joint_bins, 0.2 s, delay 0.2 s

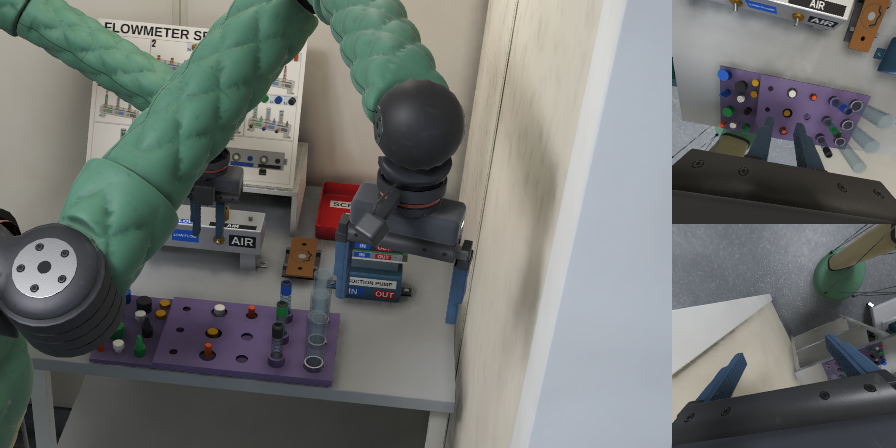R joints 121 14 53 130 49 91 26, 81 -649 565, 0 0 -100, 0 100 0, 110. L joints 107 5 -113 101 103 -66 100, 640 -211 201, 0 0 -100, 17 -98 0, 29. Torso joints 765. Base. Camera -871 -811 1272, 82 20 -54, 28 -96 7

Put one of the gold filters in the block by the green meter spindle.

128 128 128 128 128 128 128 255 119 121 121 126 117 134 140 67 128 128 128 128
